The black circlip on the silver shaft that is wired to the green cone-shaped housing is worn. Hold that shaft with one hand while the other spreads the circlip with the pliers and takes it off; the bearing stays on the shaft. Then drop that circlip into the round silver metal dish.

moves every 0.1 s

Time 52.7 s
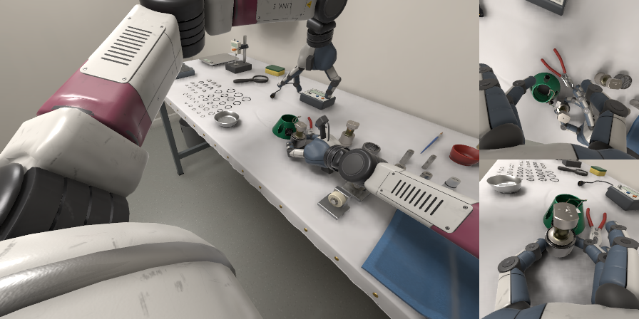C542 R546593371471535589591480538040t500470644i523578645m500529646r477578645e577549244 L558565398518596521579499438074t500547645i523399631m500454647r477398629e476513350

L503526516491498509500
L502523512493498506500
L501516508495499504500
L500508505
hold
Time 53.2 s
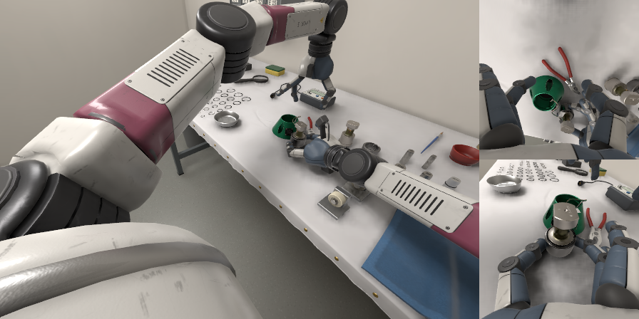C542 R546593371471535589591480538040t500470644i523578645m500529646r477578645e577549244 L558575403508599509580499440075t500547645i523399631m500454647r477398629e493522346

hold
hold
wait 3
L499499500
hold
hold
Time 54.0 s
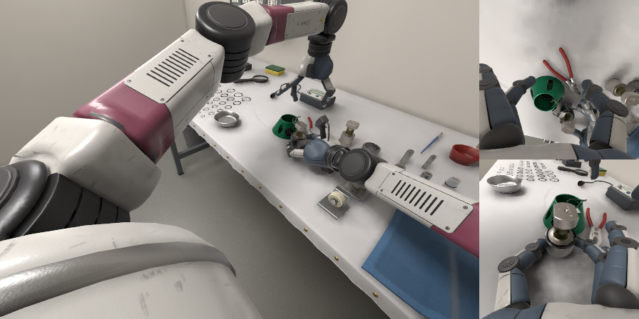C542 R546593371471535589591480538040t500471644i523578645m500529646r477578645e577549244 L558574403508599510580500440075t500547645i523399631m500454647r477398629e493522346

L500502500
L500508500
L501517499
L501527498
L501534498
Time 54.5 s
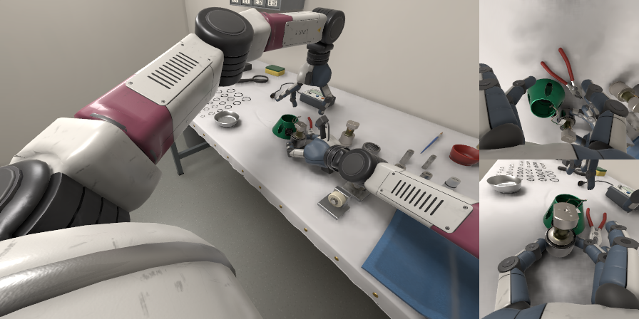C542 R546593371471535589591480538040t500470644i523578645m500529646r477578645e577549244 L558581403507599510580500440075t500547645i523399631m500454647r477398629e492524348

L501530499
L500524499
L500515499
L500510500
L503504501501500500500
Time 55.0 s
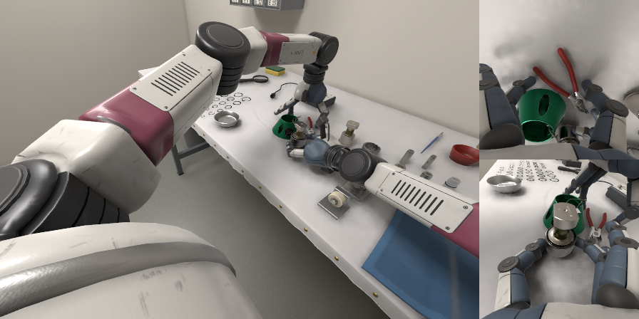C542 R546593371471535589591480538040t500470644i523578645m500529646r477578645e577549244 L559593402508599510580500440075t500547645i523399631m500454647r477398629e491529349

L506501502501500499500
L510501503502500499500
L512501504502500498500
L514501504503500498500
L515501503503500498500
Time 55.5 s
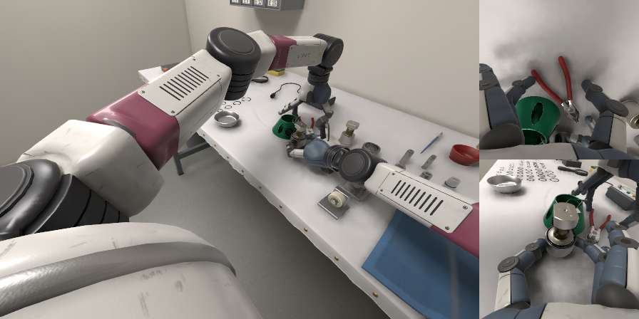C542 R546593371471535589591480538040t500470644i523578645m500529646r477578645e577550244 L563593404509599513580500440076t500547645i523399631m500453646r477398629e496531347

L517501501503500497500m500502500
L519501500503500497500
L519501499503500497500
L519501498503500497500m500503501
L516501497503500497500
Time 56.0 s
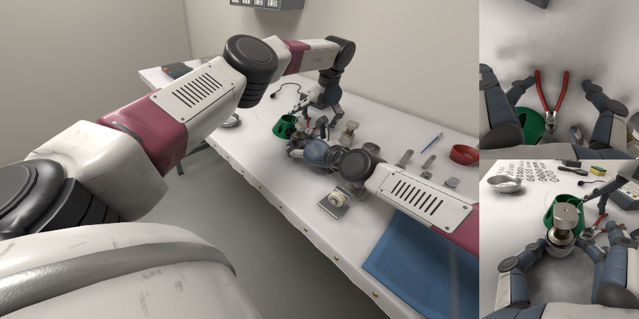C542 R546593371471535589591480538040t500471644i523578645m500529646r477578645e577550244 L573593404514597519580500440076t500547645i523399631m500453646r477398629e504533343

L513501497503500498500
L510501497502500498500m500504500
L508500498m500504500
L503495500t500496500i500499499m500508500
L499489501t500487499i500501501m500519498r500503502
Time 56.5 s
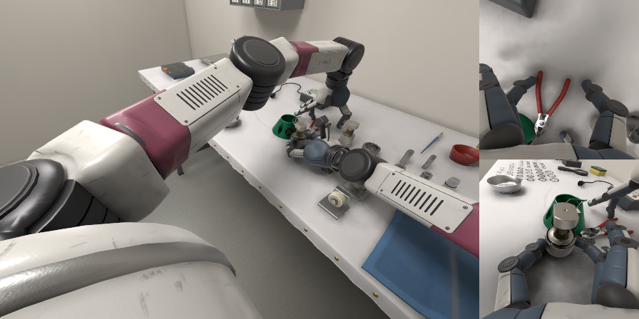C542 R546593371471535589591480538040t500470644i523578645m500529646r477578645e577549244 L578592403516596522580500440072t500547645i523399631m500456647r477398629e506533341

L496484499499501500500t500471495i500503503m500540489r500505504
L495483496498502501500t500458485i500505504m500556473r500506505
L493485494496502503500t500507497i500497497m500486497r500497497
L491489493495501504500t500515495m500475494
L491495493495501505500t500514491m500471497r500495496
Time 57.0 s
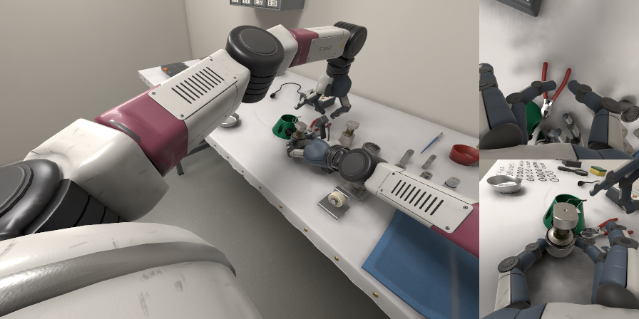C542 R546593371471535589591480538040t500470644i523578645m500529646r477578645e577549244 L575585401513598517579500439031t500528640i523400631m500479637r477400631e505529341

L491501493495501505500t500501489m500492493
L492504492495502505500t500500494m500497498
L492504493496502504500
L492504493496501504500m500499500
L492504494496500504500t500502501
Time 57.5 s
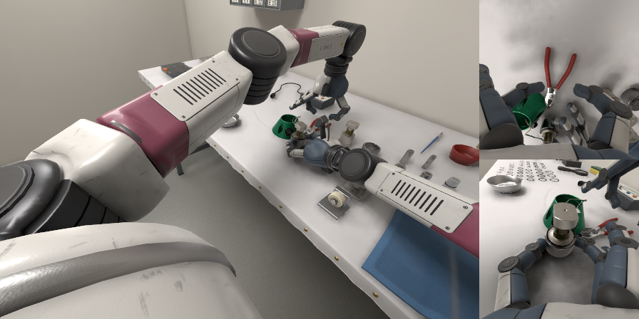C542 R546593371471535589590480538040t500471644i523578645m500529646r477578645e577549244 L570586397505599508577501437043t500531629i523398629m500471631r477397629e506530341

L496503496t500501500
Lt500500499
hold
hold
hold
hold
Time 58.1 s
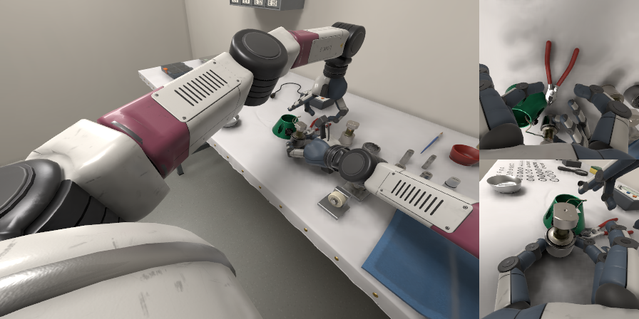C542 R546593371471535589591480538040t500471644i523578645m500529646r477578645e577549244 L569587396503600507577502437043t500532629i523398629m500470631r477397629e506530341

L498509501499506501500
L496516502498512502500
L497518502498511502500
L498515501499507501500
L499511500
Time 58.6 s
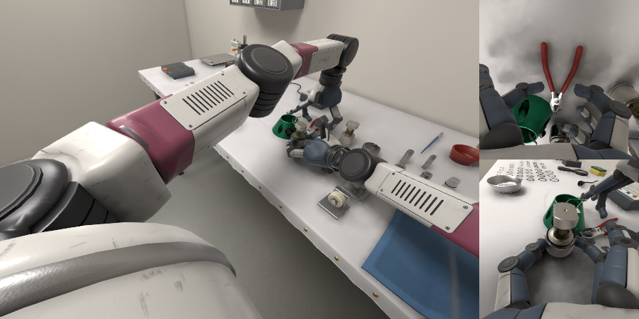C542 R546593371471535589591480538040t500470644i523578645m500529646r477578645e577549244 L567594397502600504567502426043t500532629i523398629m500470631r477397629e509536339

L499509501500501501500
L500508500
L501508500
hold
L500502499
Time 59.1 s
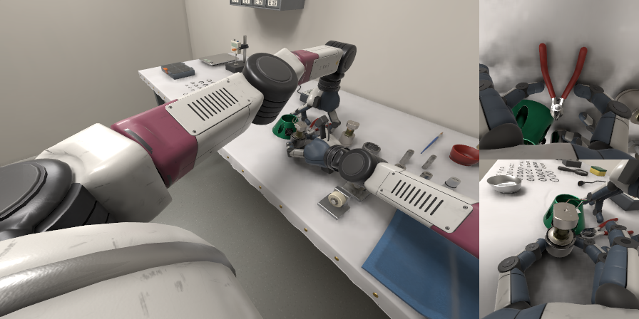C542 R546593371471535589590480538040t500470644i523578645m500529646r477578645e577549244 L567597397501600504567502426043t500531628i523398629m500470631r477397629e511539338

hold
hold
Lt500495501m500504500
Lt500494501m500505500
L500501501m500505500
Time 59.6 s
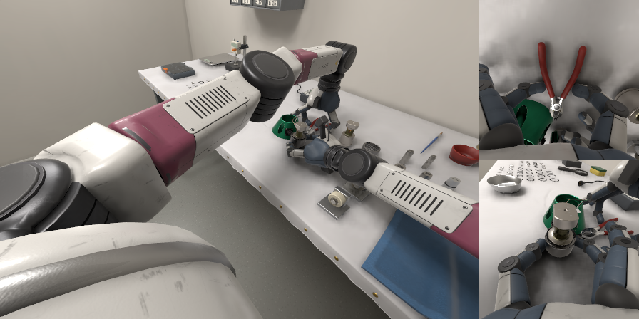C542 R546593371471535589591480538040t500471644i523578645m500529646r477578645e577550244 L567597397501600504567502426036t500528629i523398629m500474631r477397629e510538339

Lm500501500
Lt500501500m500502499
Lt500500499i500504504m500505498r500503502
Li500506505r500506505
Lt500498500i500506505r500506505
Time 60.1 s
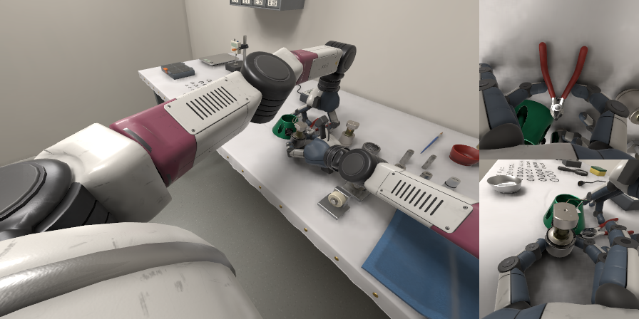C542 R546593371471535589591480538040t500471644i523578645m500529646r477578645e577549244 L567597397501600504567502426034t500527628i523402633m500475630r477401632e510538338

Li500506505m500504499r500506505
Lt500497500i500506505r500506505
Lm500504499r500506505
Lt500497499i500503502
hold
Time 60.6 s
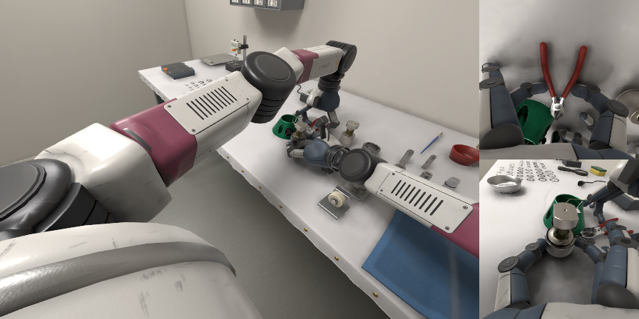C542 R546593371471535589591480538040t500471644i523578645m500529646r477578645e577550244 L567597397500600504567503426033t500527629i523406636m500476630r477404635e511538338

L501501499
L501499499
L501496499
L500493499
L499490499
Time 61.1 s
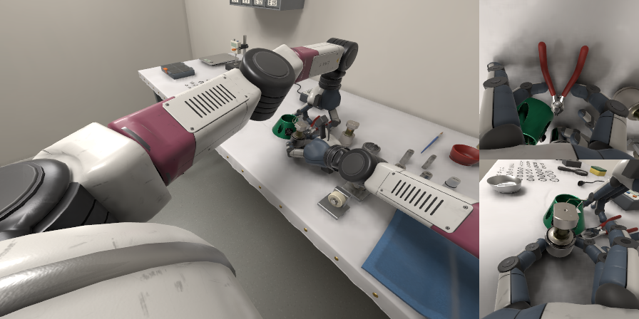C542 R546593371471535589591480538040t500470644i523578645m500529646r477578645e577549244 L567595396500600504567503426033t500527629i523410639m500476630r477407638e510537339

L499488500m500503499r500499499
L499487500i500495497r500498498
L499487499r500497498
L498485499i500495496
L499484499
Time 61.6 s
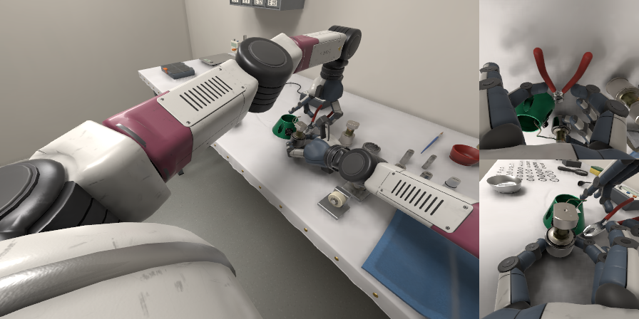C542 R546593371471535589590480538040t500470644i523578645m500529646r477578645e577549244 L567588396501600504567502426032t500526629i523406636m500476630r477407637e509533339

L499483499i500501500m500504499
L499484499t500497499i500503502r500499499
L499486499i500505504m500505499r500501500
L500492499i500506504
Li500503502
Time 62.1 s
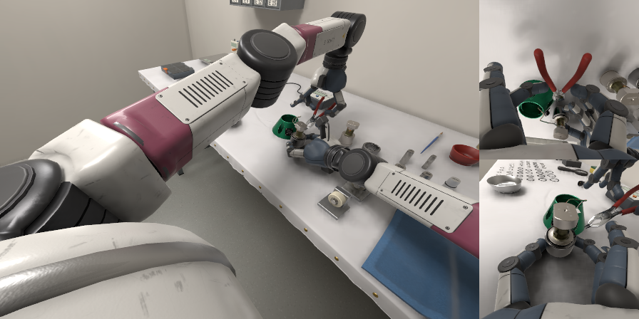C542 R546593371471535589590480538040t500470644i523578645m500529646r477578645e577549244 L567581396501600504567502426031t500526629i523411640m500477631r477411640e510530338

Lt500496499i500500499r500497498
Li500501500
hold
Li500504502m500505498
hold
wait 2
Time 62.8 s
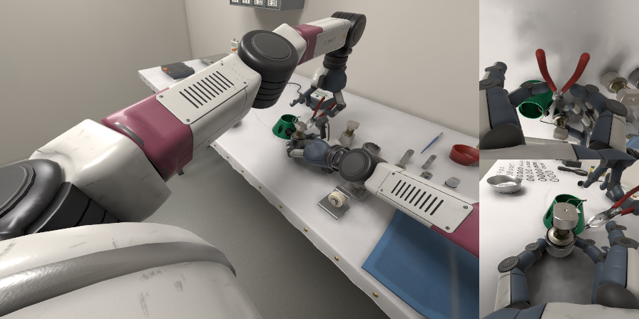C542 R546593371471535589591480538040t500471644i523578645m500529646r477578645e577549244 L567582396501600504567502426030t500525629i523415641m500477631r477407637e510530338

L500495500502501498500
L499490498504501495500i500499500
L495484495506501491500
L495481493508502489500i500498499m500504499r500499499
L495480493509503488500
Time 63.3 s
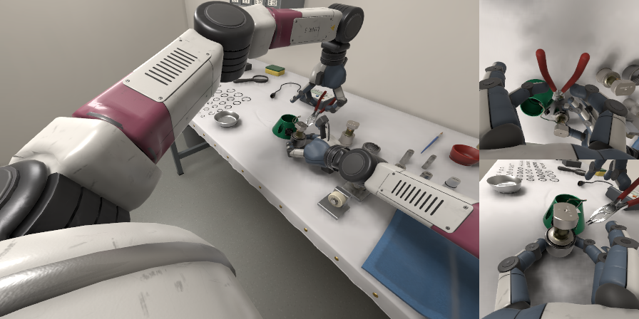C542 R546593371471535589590480538040t500471644i523578645m500529646r477578645e577549244 L566576395512598513565502424030t500525629i523414641m500477631r477407637e490520347

L495481493509503489500
L494481492508503489500t500498499i500498499m500504498r500497498e460485506
L494481491508503489500
L493482490508503488500
L493485490508502489500
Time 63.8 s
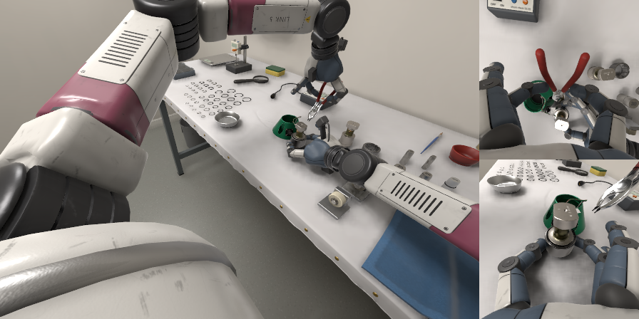C542 R546593371471535589590480538040t500471644i523578645m500529646r477578645e577550244 L563566391533590527562501421030t500525629i523411640m500477631r477406637e468514351

L493485490509502489500
L493485488509503489500
L492487487508503489500
L492488487508503489500
Rt500522493i500499500m500463484r500499500 L492489486509503489500
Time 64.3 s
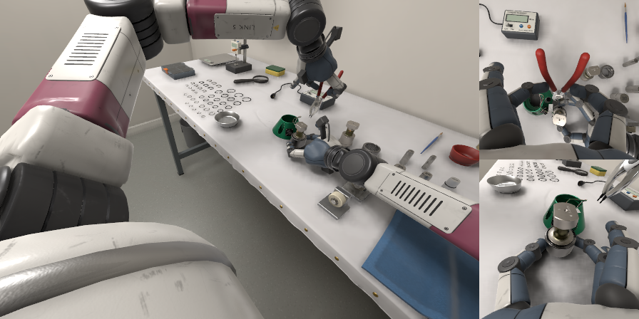C542 R546593371471535589591480538040t500471644i523578645m500529646r477578645e577550244 L560559385552576539558502419030t500525629i523411640m500477631r477406636e450515352

L492489486508502489500
L493492489506502491500
L495495492505502494500
L498498496503501497500
hold
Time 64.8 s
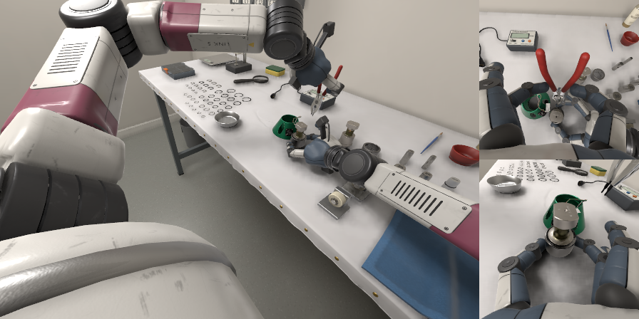C542 R546593371471535589591480538040t500470644i523577645m500528646r477577645e577550244 L557555380563563545556503417030t500525629i523411640m500477631r477406636e441519352

L500499500
hold
hold
hold
L499505499500500499500
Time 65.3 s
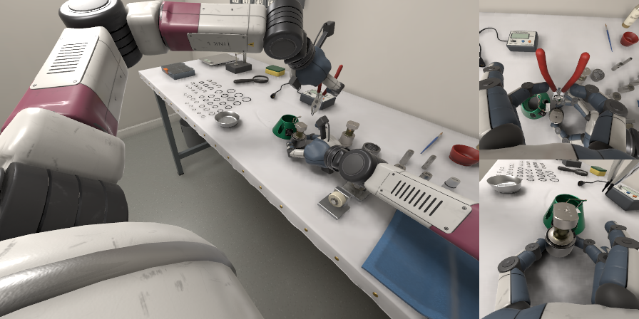C542 R546593371471535589591480538040t500470644i523577645m500528646r477577645e577550244 L557555380564563545556503417030t500525629i523411640m500477631r477406636e441519352

L497510498501500499500
L495516497501499499500i500499499r500499499
L495519497501499499500
L496519497501499498500
L496516497i500499499
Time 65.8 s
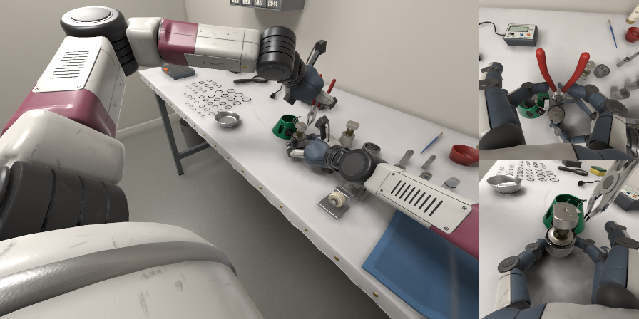C542 R546593371471535589591480538040t500470644i523577645m500528646r477577645e577550244 L555564378564560547557503418030t500525629i523411639m500477631r477407638e438523352

L496513498501500500500
L497509498
L498507499
L499505499
hold
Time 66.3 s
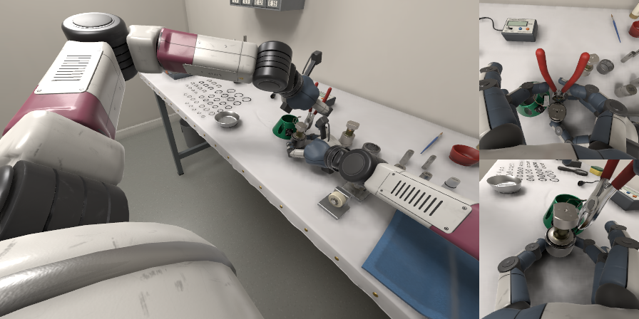C542 R546593371471535589591480538040t500470644i523577645m500528646r477577645e577550244 L554568378564560547557504418030t500525629i523410638m500477631r477408638e437525353

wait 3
L499501500
L499502500
L499502500
L500502500
hold
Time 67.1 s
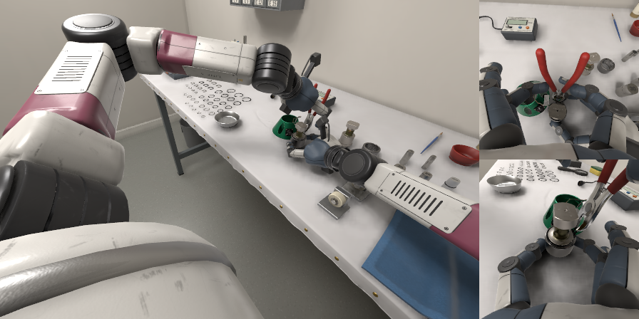C542 R546593371471535589591480538040t500470644i523577645m500528646r477577645e577550244 L553569378564560547557503418030t500525629i523410638m500477631r477408638e437525353

hold
hold
L500499499
L500498499
hold
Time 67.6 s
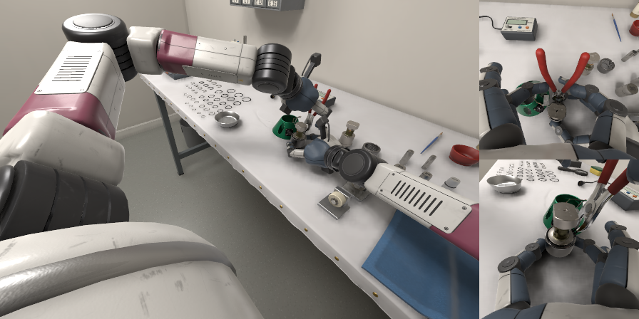C542 R546593371471535589591480538040t500470644i523577645m500528646r477577645e577550244 L553569377564560547557503418030t500525629i523410638m500477631r477408638e437525353

L500499499
hold
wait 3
L499501500
hold
L499501499
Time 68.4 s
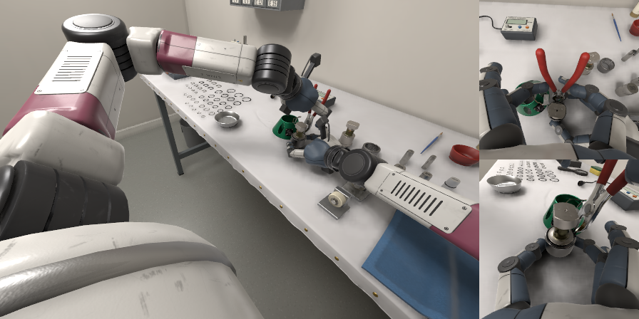C542 R546593371471535589591480538040t500470644i523577645m500528646r477577645e577550244 L553569377564560547557503418030t500525629i523410638m500477631r477408638e437525353

L500501499
hold
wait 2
L500499500
L500498500
hold
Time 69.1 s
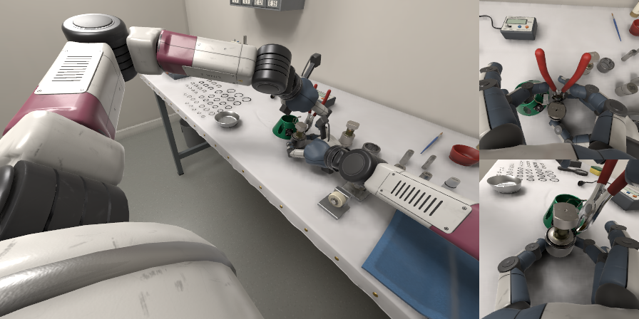C542 R546593371471535589591480538040t500470644i523577645m500528646r477577645e577550244 L553569377564560547557503418030t500525629i523410638m500477631r477408638e437525353

L501498501
L501499501
hold
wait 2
L499500499
hold
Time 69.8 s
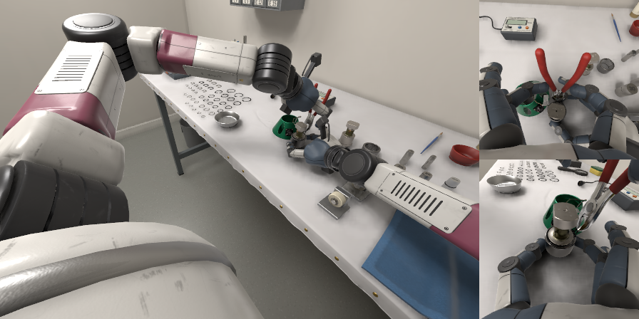C542 R546593371471535589591480538040t500470644i523577645m500528646r477577645e577550244 L553569377564560547557503418030t500525629i523410638m500477631r477408638e437525353

L500501500
L500501500
L500501500
Li500501501
hold
hold
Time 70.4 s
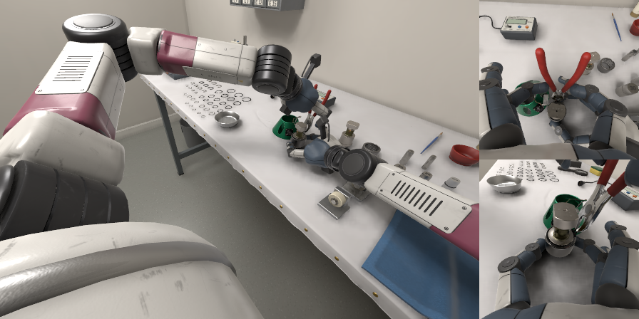C542 R546593371471535589591480538040t500470644i523577645m500528646r477577645e577550244 L553569377564560547557503418030t500525629i523411639m500477631r477408638e437525353

L500500499
hold
L499500499
hold
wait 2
Lt500496498i500502501m500506497r500498499
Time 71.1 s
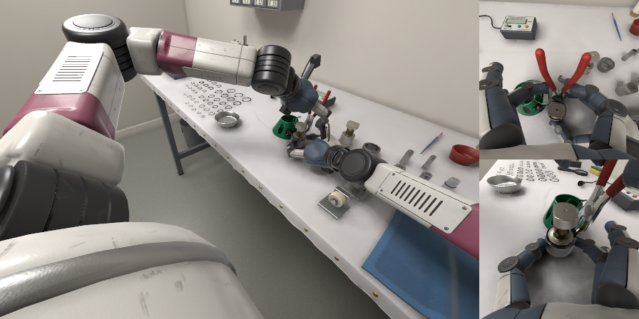C542 R546593371471535589591480538040t500470644i523577645m500528646r477577645e577550244 L553569377564560547557504418030t500525629i523411639m500477631r477408638e437525353

Li500505503r500501500
Li500507504m500507497r500502501
Lt500496499i500507504r500504502
Li500506503r500507504
Lr500507504
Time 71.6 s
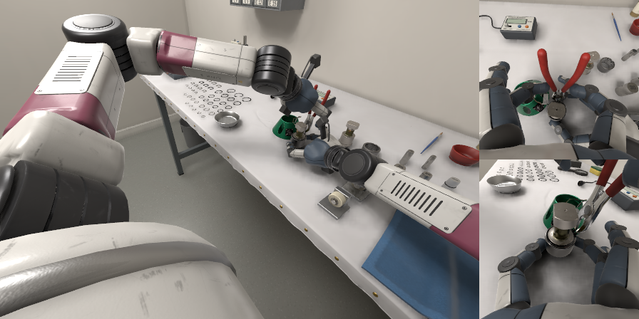C542 R546593371471535589591480538040t500470644i523577645m500528646r477577645e577550244 L553569377564560547557503418029t500525629i523419644m500478630r477412640e437525353

Li500503501r500507504
Lr500506503
hold
L500499500t500497499i500499500m500505498
L500497500i500497499r500499500
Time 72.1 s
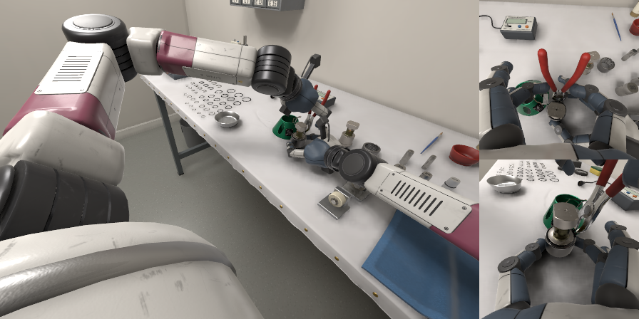C542 R546593371471535589591480538040t500470644i523577645m500528646r477577645e577550244 L553569377564560547557503418029t500525629i523422645m500478630r477420644e437525353

L501495500i500496498m500504499r500497499
L501494500i500495498r500496498
L501493500i500495497r500496498
L501493500t500497499i500496498r500496498
Li500497498r500497498
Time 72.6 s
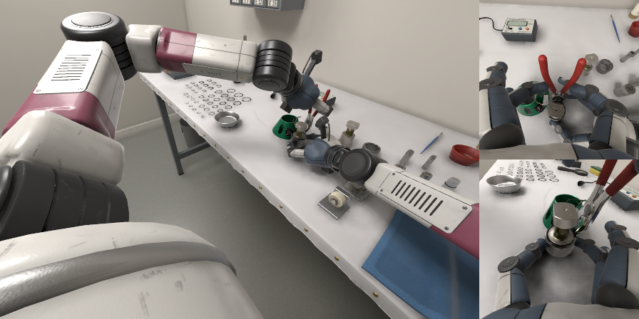C542 R546593371471535589591480538040t500470644i523577645m500529646r477577645e577550244 L553567377564560547557503418030t500525630i523416642m500477632r477415642e437524352

L500497500i500497498r500497498
Lt500497498
hold
hold
L500497499
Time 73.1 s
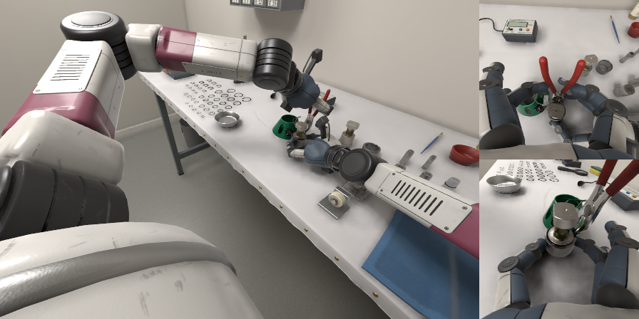C542 R546593371471535589591480538040t500470644i523577645m500529646r477577645e577550244 L554567377564560547557503418032t500526630i523412640m500477632r477412640e437524352

hold
L501496500i500499499m500505497r500499499
L501495500
L501494500
L501494500i500499500
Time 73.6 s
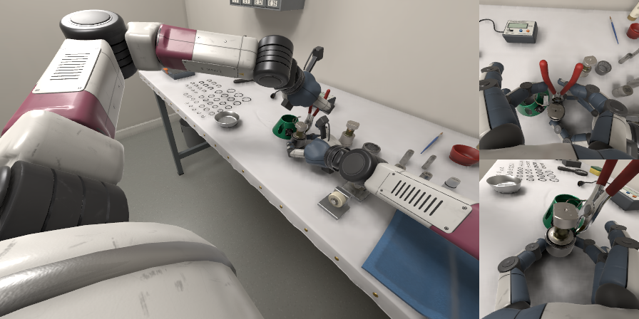C542 R546593371471535589591480538040t500471644i523577645m500529646r477577645e577550244 L554565377564560547557503418033t500526630i523411639m500475632r477411639e437524352

Lm500507497
hold
hold
L499499500
L499500499
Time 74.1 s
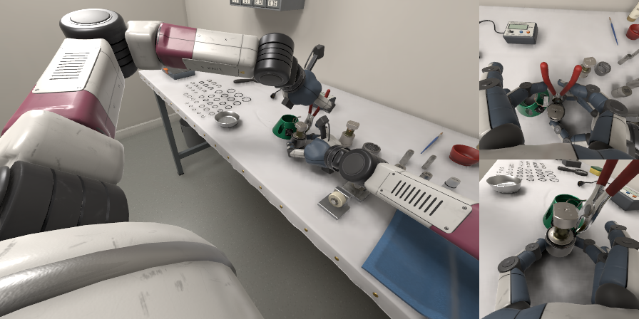C542 R546593371471535589591480538040t500470644i523577645m500529646r477577645e577550244 L554565377564560547557503418034t500527630i523411639m500475632r477411639e437524352

hold
L500500500
hold
hold
L500499500
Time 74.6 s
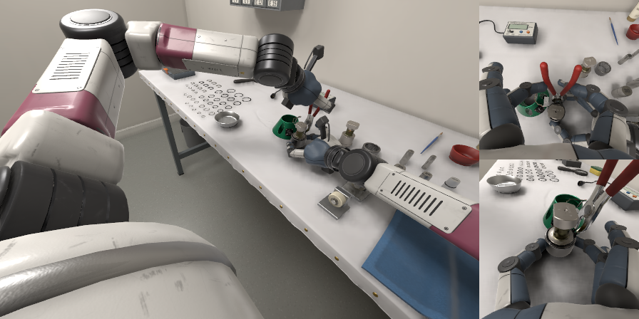C542 R546593371471535589591480538040t500470644i523577645m500529646r477577645e577550244 L554565377564560547557503418035t500527630i523411639m500475632r477411639e437524352

L500497500i500499499m500507497r500499499
L500495500r500498499
L500494500t500496498i500498499
L501493500i500498499r500498499
L501493500i500498499m500507497
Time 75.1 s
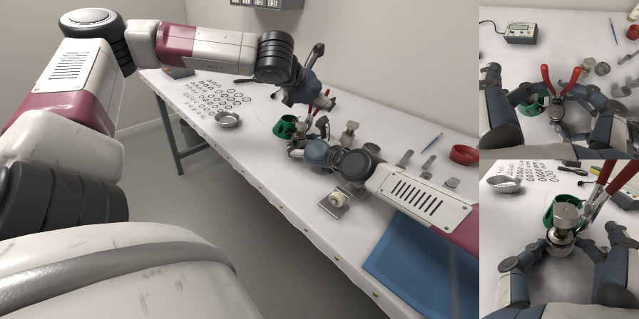C542 R546593371471535589591480538040t500471644i523577645m500529646r477577645e577550244 L554564377564560547557503418035t500527630i523408638m500474632r477409638e437523352

L501493500r500499499
L501493500i500499499r500498499
Li500499499
Lr500499499
L501498499t500495498r500499499
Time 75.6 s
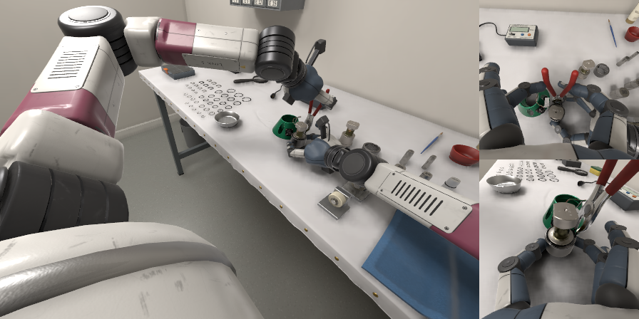C542 R546593371471535589591480538040t500470644i523577645m500529646r477577645e577550244 L554562378564560547557503418038t500528630i523407637m500473632r477407637e437522352

L500499499
hold
hold
hold
Lt500490496m500515494
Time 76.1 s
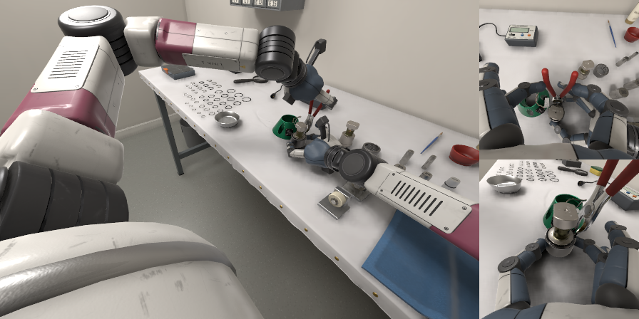C542 R546593371471535589591480538040t500470644i523577645m500529646r477577645e577550244 L554562378564560547557504418038t500529630i523407636m500472632r477406636e437522352

Lt500484493i500502501m500524488r500503502
Lt500479489i500506504m500532480r500506504
Lt500479489i500507504m500532480r500507504
Li500507504r500507504
Li500507504m500529482r500507504
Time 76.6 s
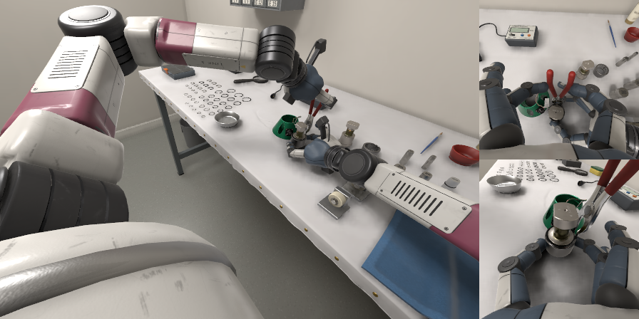C542 R546593371471535589591480538040t500470644i523577645m500529646r477577645e577550244 L554562378564560547557504418032t500526630i523413640m500477631r477413640e437522352

Lt500480488i500506503r500507504
Li500506503r500507503
L500501500t500476485m500534476r500505503
Lt500475484i500503502m500535475
Lm500535474r500502501
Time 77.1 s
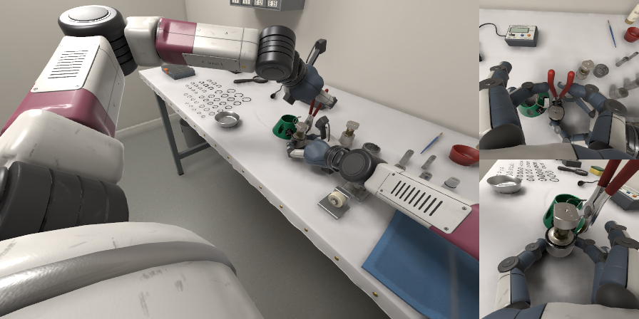C542 R546593371471535589591481538040t500470644i523577645m500529646r477577645e577550244 L554562378564560547557504418029t500525630i523421644m500478631r477421645e438522352

hold
hold
L500498500
L499496500t500475482m500534474
L500494500
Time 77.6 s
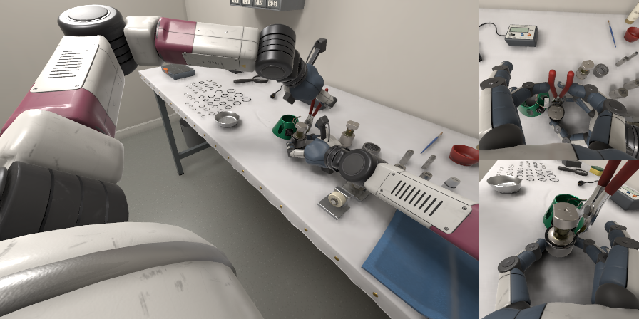C542 R546593371471535589591481538040t500470644i523577645m500529646r477577645e577550244 L554561378564560547557503418028t500525631i523422645m500479631r477422645e437522352

L500494500
hold
hold
hold
L498497502497500498500t500478485i500501500m500532478
